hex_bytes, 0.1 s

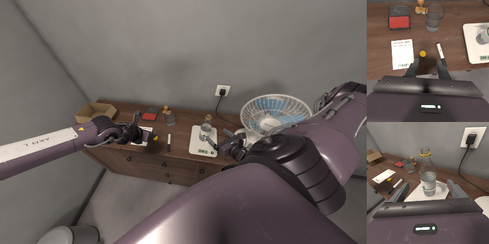R 172 524 355, -41 34 85, 90 0 43, 100. L -182 541 371, 19 82 54, 95 0 -33, 46. Camera 696, 0 76 64, 100 0 0

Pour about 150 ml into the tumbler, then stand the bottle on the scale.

done
